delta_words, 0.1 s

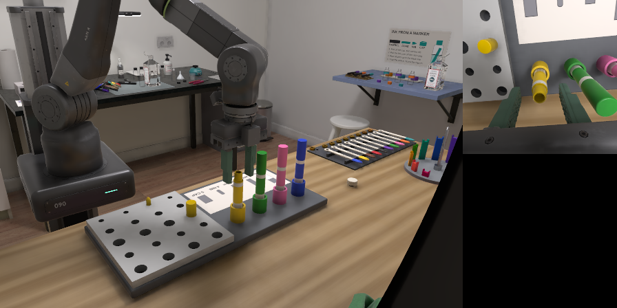R 19 332 688, 0 100 0, 79 0 62, 49. Camera 464, 0 39 92, 100 -1 0

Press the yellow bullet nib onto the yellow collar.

R up 6
